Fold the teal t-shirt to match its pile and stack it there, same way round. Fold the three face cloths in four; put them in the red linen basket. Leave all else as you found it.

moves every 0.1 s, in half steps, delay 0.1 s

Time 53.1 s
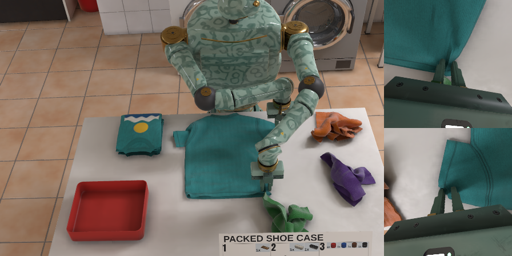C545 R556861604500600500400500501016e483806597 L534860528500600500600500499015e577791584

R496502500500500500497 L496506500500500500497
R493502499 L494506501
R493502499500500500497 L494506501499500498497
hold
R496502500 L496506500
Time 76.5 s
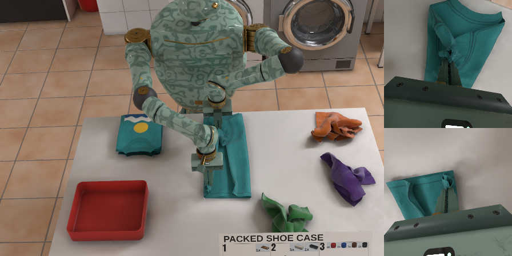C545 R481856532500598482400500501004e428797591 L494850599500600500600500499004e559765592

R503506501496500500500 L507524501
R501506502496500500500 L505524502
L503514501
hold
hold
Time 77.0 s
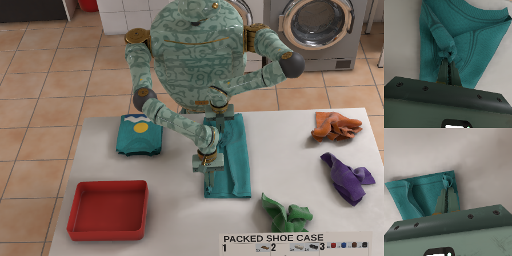C545 R482857532500598479400500501004e427798591 L495855599500600500600500499004e559768591

R500500500 L505502502
R500502500 L510506501
R501504502 L512508500
R503502501500500500510 L512506500500500500510
R505500502500500500506 L510504501500500500506
R508500502500500500505 L510502501500500500507
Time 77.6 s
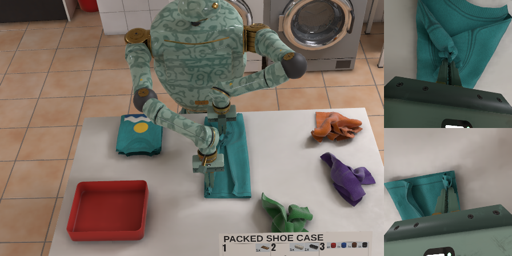C545 R482858532500598480400500501014e427798591 L497856599500600500600500499012e562769591

R510500501 L510500501
R510498501500500500510 L510498501500500500510
R510498501 L510498501
R510498501 L510498501
R514498501 L513496502
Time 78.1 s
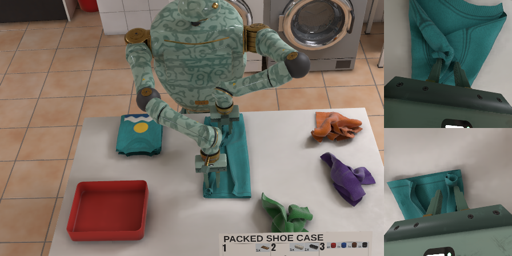C545 R484858532500598480400500501028e430798591 L500857599500600500600500499028e565770592

R518496504 L515494503
R520494503 L515492503
R519492501500500500504 L514488501500500500504
R512476500 L514476501
R508456502498500501503 L513464502500500500503
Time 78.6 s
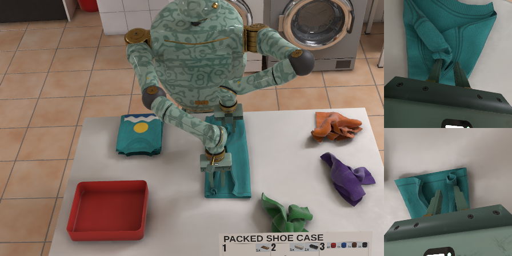C545 R489857532500598480400500501032e436798593 L504855599500600500600500499032e569768595

R504446502 L510458501
R501444506500502500500 L513456502500502500500
R490438519501508497500 L527450508500514500500
R481430536502514496503 L542442513499528498500
R475424546502516496500 L548436516499534498500
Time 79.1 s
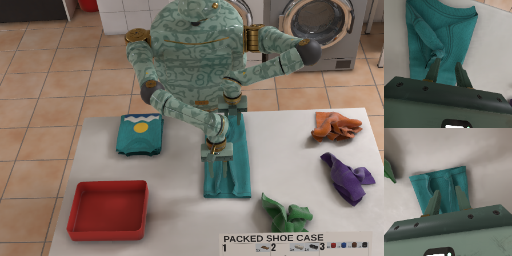C545 R489843534500598479400501504035e433789591 L509844599499600500600501494035e576761601

R474424547503516498500 L549436518502534499504
R474424547503516498500 L548438516502534499500
R474426547503518498500 L548438516500536500505
R472426548504518495500 L548438516499536498500
R475430544504516495503e464466505 L547442515501532497500
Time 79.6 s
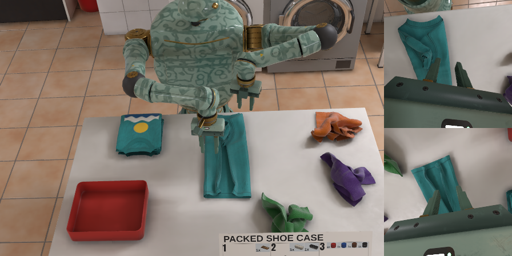C545 R483823546499598481402503519038e419777591 L522826604499600500593501463035e593758617

R484456528e483480503 L528464509502520499500
L509488504
R498498501501502502500
hold
R501498502500500500500
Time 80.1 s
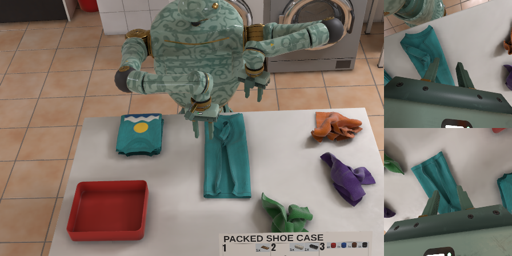C545 R479814552500598483404505527041e415773591 L529818606499600500586501449040e598758625

hold
R500500500
hold
hold
R476498498502506499500 L472518495498490497495
R455498493501512497500 L446536489498480492491
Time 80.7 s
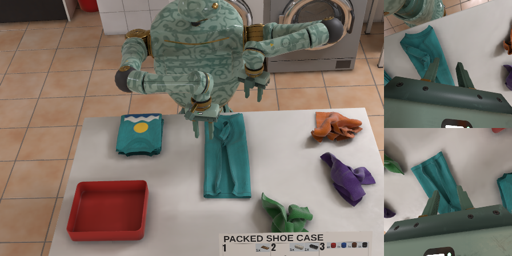C545 R480814552500598483404505527041e415773591 L529818606500600500586501449040e598758625

R444500490501516497500 L431542488498478492500
R444500490501516497500 L431542488496478493495
R448498493502514499500 L434542489497478495500
R448498493502514499500 L434544489497476495496
R448498493501516497500 L434544489496476493500
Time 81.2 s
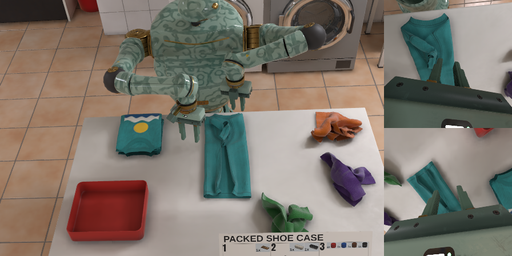C545 R466814550500599484408506539041e403773592 L512829602507600499594493467026e576752606

R448500493502516496500 L433542487496478493495
R448498493503514498500 L431542488497478495500
R448498490502514499500 L432544490497476495496
R448498490501516497500 L434542489497476495500
R449500495501516497500 L437542490497478495500
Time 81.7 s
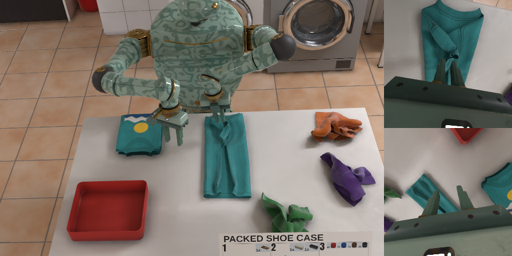C545 R451813548500599486415507552041e392774595 L494842599514599499598486488013e549752595

R462500510502514499500 L460540495498486497500
R477498524504514500500 L487538498e476532486
R487496530504516500500 L500536500
R485498531504516500500 L500536500
R483500530505514497500 L498536501
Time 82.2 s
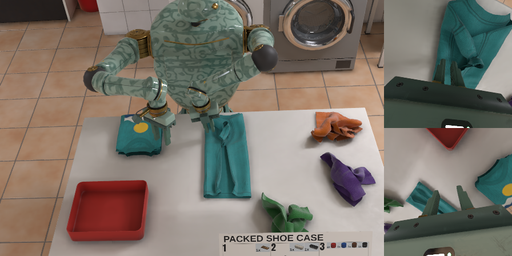C545 R442813551500599488424508564041e384775598 L485853598518598500598482499013e536759591

R484500529505514497500 L499534503
R492500518 L501520502
L501506502
hold
hold
